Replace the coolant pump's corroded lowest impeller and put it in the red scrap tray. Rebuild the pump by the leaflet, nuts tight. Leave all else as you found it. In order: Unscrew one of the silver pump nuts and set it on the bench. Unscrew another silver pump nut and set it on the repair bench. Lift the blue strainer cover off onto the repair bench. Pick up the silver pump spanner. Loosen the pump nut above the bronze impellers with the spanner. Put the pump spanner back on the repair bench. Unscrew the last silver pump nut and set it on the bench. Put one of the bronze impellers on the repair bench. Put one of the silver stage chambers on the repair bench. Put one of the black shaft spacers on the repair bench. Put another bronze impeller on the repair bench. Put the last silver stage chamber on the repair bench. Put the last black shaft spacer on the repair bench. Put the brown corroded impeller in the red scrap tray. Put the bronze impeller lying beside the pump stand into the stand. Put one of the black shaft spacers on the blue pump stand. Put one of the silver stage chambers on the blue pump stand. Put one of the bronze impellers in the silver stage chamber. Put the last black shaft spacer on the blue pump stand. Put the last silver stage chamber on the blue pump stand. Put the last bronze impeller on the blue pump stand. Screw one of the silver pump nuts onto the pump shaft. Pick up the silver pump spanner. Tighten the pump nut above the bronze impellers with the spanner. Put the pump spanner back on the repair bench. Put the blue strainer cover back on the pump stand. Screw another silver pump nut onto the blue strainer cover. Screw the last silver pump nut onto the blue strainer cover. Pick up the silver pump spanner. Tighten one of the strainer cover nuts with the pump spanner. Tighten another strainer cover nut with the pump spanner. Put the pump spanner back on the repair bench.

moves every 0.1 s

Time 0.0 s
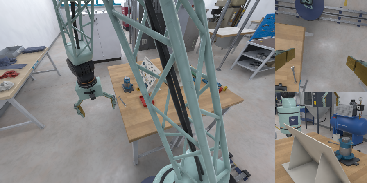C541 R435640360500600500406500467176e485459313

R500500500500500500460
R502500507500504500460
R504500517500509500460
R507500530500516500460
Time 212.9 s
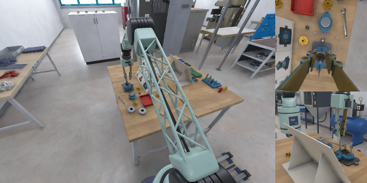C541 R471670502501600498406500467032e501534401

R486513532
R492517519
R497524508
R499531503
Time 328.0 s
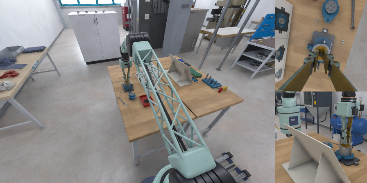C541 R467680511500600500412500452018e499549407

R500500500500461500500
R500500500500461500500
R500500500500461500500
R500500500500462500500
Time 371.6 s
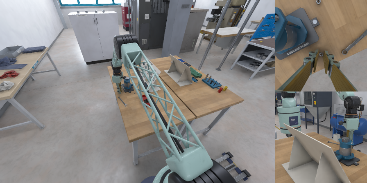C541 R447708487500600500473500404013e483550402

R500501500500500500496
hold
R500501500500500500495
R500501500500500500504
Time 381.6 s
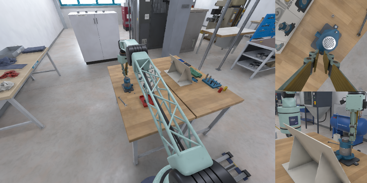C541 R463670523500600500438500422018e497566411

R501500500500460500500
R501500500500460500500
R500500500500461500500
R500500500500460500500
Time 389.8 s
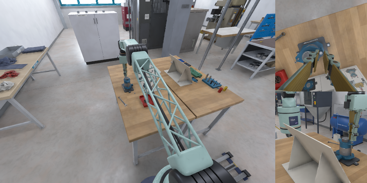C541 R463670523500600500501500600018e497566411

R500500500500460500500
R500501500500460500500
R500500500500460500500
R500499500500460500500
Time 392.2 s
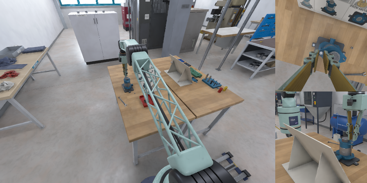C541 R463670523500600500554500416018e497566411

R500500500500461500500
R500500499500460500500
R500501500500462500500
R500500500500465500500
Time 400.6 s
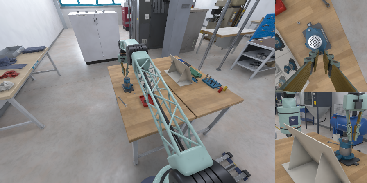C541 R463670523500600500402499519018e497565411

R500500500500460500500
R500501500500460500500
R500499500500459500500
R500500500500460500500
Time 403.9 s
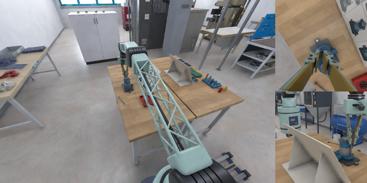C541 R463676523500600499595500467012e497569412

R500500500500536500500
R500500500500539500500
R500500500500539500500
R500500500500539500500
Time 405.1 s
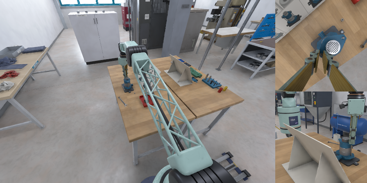C541 R463676523500600500448500415012e497568412

R499501501500539500500
R499501501500539500500
R499501501500539500500
R499501501501539500500
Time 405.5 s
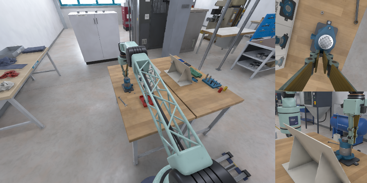C541 R463676523500600500409500459012e497569412

R499501501501539500500
R499501501500538501500
R500501501500538501500
R500501501500539500500
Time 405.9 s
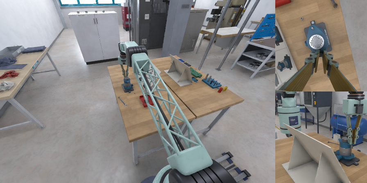C541 R463676522500600500402500518012e497568412

R500501501501539500500
R500501501500539500500
R500500501500539500500
R500500501500538500500
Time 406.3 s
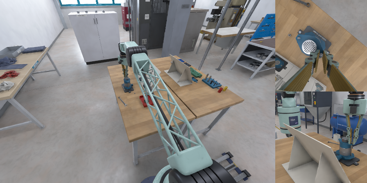C541 R463676522500600499429500571012e497569412

R500500501501538500500
R500501500501539500500
R499501500501540499500
R499501500501540499500
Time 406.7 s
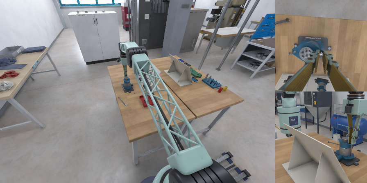C541 R463676523500600499481501598012e497570412

R499501500501540500500
R498501500501540500500
R498501500501540500500
R498501501500536500500
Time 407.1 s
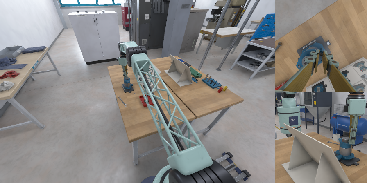C541 R464676523501600500541500591012e497569412

R498501501500527501500
R498501501501517501500
R499501501501507500500
R499501501500501500510
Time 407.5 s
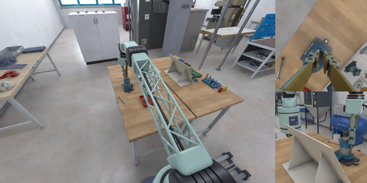C541 R463676523500600500566500576012e497568412

R499501501500499500505
hold
hold
hold
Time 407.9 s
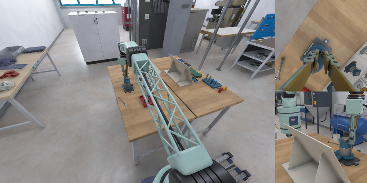C541 R463676523500600500565500576018e497569412

hold
R499501500500500500500
hold
hold
R500501500
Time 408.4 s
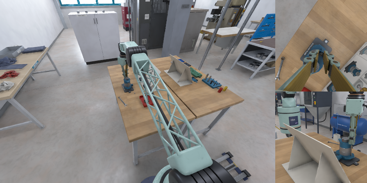C541 R463676523500600500565500576018e497569412

R500497500
R500489500
R500483500500498500500
R500486500500495500500
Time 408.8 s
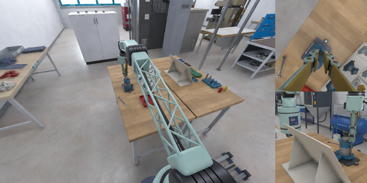C541 R463671523500600500563500577018e497566411

R500494501500488500500
R500499501500476500500
R500500500500467500500
R500500500500462500500
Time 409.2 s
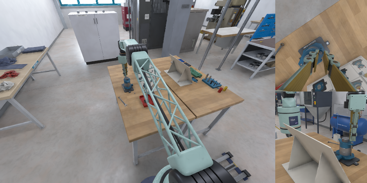C541 R463670523500600500528500596018e497566411

R500500500500460500500
R500500500500460500500
R500500500500460500500
R500500500500460500500
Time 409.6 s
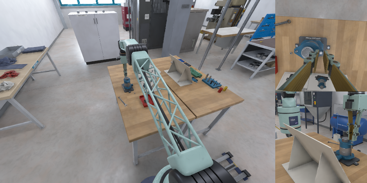C541 R463670523500600501467499594018e497565411

R500500500500460500500
R500500500500460500500
R500500500500460500500
R500500500500460500500
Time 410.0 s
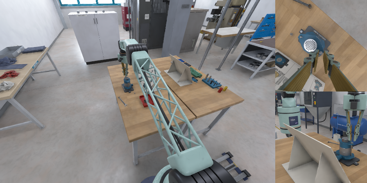C541 R463670523500600500418499557018e497565411

R500500500500460500500
R500500500500460499500
R500500500500460499500
R500500500500460500500
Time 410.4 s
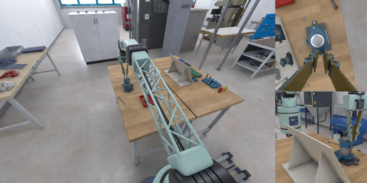C541 R463670523500600500400500507018e497566411

R500500500500460500500
R500500500500460500500
R500500500500460500500
R500500500500460500500
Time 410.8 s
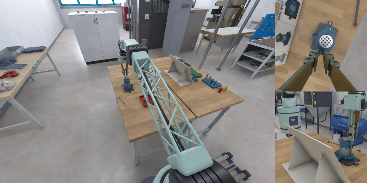C541 R463670523500600500419500441018e497566411

R500500500500460500500
R500500500500460500500
R500500500500460500500
R500500500500460500500
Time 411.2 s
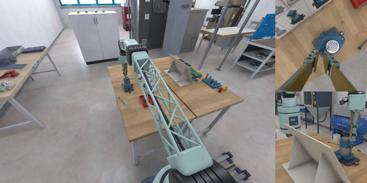C541 R463670523500600500469500405018e497566411

R500500500500460500500
R500500500500460500500
R500500500500459500500
R500500500500460500500
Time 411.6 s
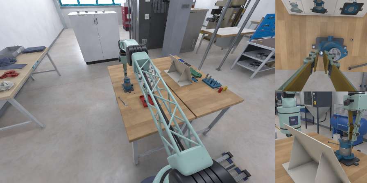C541 R463670523500600500531500405018e497567411

R500500500500460500500
R500500499500460500500
R500500500500460500500
R500500500500460500500
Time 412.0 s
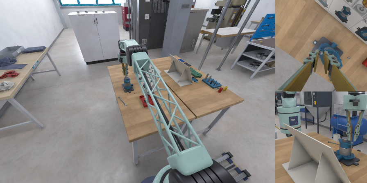C541 R463670523500600500580500441018e497567412

R500500500500463500500
R500500500500467500500
R500503500500477500500
R500506500500488500500
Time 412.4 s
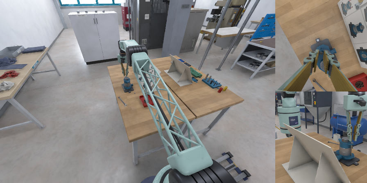C541 R463671523500600500598500479018e497567412

R500511500500495500500
R500515500
R500513500
R500505500500501500491
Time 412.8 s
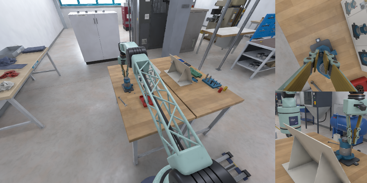C541 R463676523500600499598500482018e497570412

hold
hold
hold
hold
R500501500501500500496
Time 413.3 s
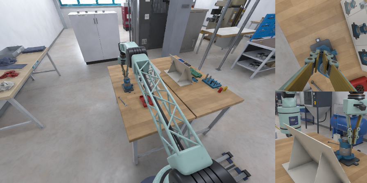C541 R463676523500600499598500481012e497570412

hold
hold
hold
hold
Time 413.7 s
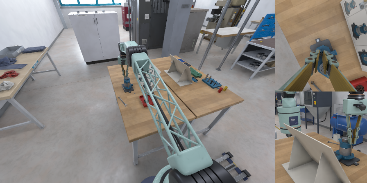C541 R463676523500600500598500481012e497568412

R500500500500509500500
R500500500500519500500
R500500500500529500500
R500500500500536500500
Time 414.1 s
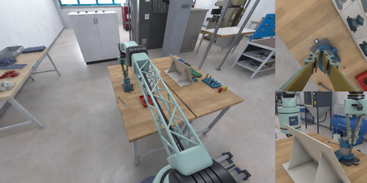C541 R463676523500600500590500456012e497568412

R500500500500539500500
R500500500499539500500
R500500500500539500500
R500500500500539500500
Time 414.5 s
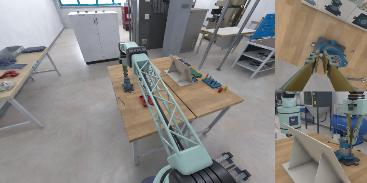C541 R463676523500600499549499413013e497570412

R499501500501540500500
R499501500501540499500
R499501500501540499500
R498501500501539500500
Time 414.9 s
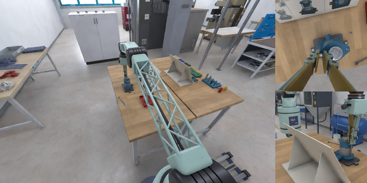C541 R464676523500600499491499400012e497570412

R498501500501539501500
R498501501500539501500
R498501501500539500500
R498501501500539500500
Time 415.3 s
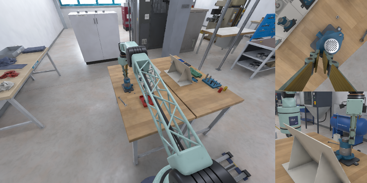C541 R463676522500600499436500423012e497569412

R499501501501539501500
R499501502501539501500
R499501501500539500500
R499501502500538500500
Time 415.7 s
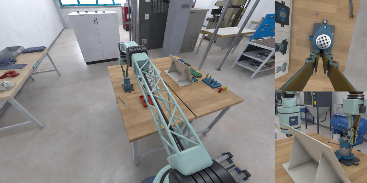C541 R463676522500600500404500474012e497569412

R499501501501538501500
R499501501501539501500
R500501501500539500500
R500501502500538500500
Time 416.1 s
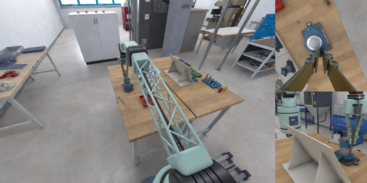C541 R463676522500600500406500533012e497568412

R500501501500539500500
R500501501501539500500
R500500501500538500500
R500500501500539500500
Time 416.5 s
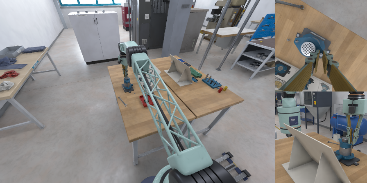C541 R463676523500600500440500580013e497569412

R500501500500540500500
R499501500502540499500
R499501500502540499500
R499501500501539500500
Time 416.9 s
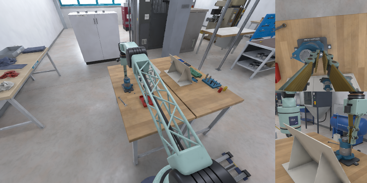C541 R463676523501600500496500600012e497570412

R499501500501540500500
R498501500501540500500
R498501501500536500500
R499501501500527501500
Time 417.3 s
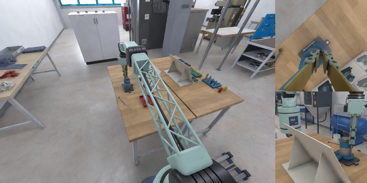C541 R463676523501600500553500585012e496569412

R499501501501516501500
R499501501501507500500
hold
hold
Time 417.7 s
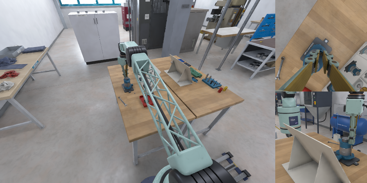C541 R464676522501600499565500576012e497569412

R500500500500500500500
hold
hold
hold
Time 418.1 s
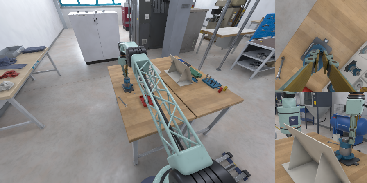C541 R463676523501600499566500575012e497569412

R500500500500500500510
R500500500500500500505
hold
hold
hold
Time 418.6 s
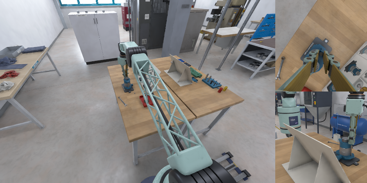C541 R463676523501600499566500575018e497569412

R500494500
R499485501501499501500
R501481499501496501500
R504483495500491500500
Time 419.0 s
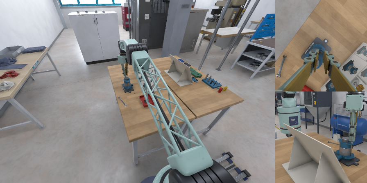C541 R464670522500600501562499578018e497565411

R508488488499481500500
R512491482499470500504
R515493478500463500500
R516496478500462500500
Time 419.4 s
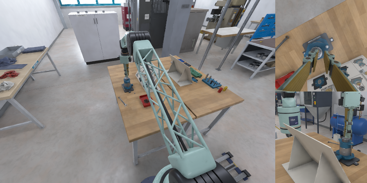C541 R469667514500600501519499598022e500548407

R516498477499462500500
R516499477499462500500
R515501478499462499500
R515503478499462499500
